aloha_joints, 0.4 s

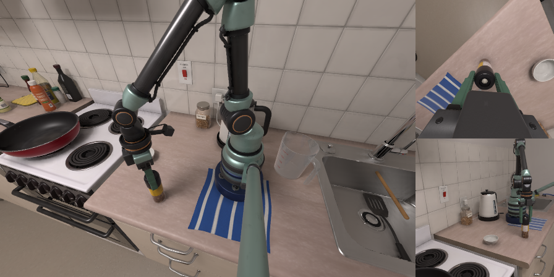R joints -31 2 136 42 -14, 252 152 111, 0 0 -100, 71 -70 0, 45. Camera 5 379 516, 22 -73 -64, -96 -29 0
[-0.543, 0.041, 2.365, 0.740, -0.249, 0.56]

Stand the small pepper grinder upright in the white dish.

[-0.539, -0.010, 2.352, 0.804, -0.253, 0.43]
